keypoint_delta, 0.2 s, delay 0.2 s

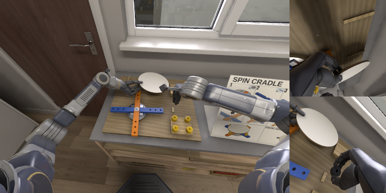R 169 484 387, 1 100 1, 13 -1 99, 25, tips 14 26 124, 24 66 125, 6 67 125, -10 43 56, -22 42 51. L -25 488 518, 94 -5 34, -5 -100 -1, 0, tips 13 -40 124, 23 -55 124, 4 -55 125, -10 -43 56, -22 -42 51. Base. Head 0 50. Camera 604, 0 76 65, 100 0 0

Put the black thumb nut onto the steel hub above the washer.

R464499430505499512494500482t501513497i499492498m500494498r500500500l500500501 L597502491499503500499494500t499472486i498512495m501512494r500500500l500500500 B500500500
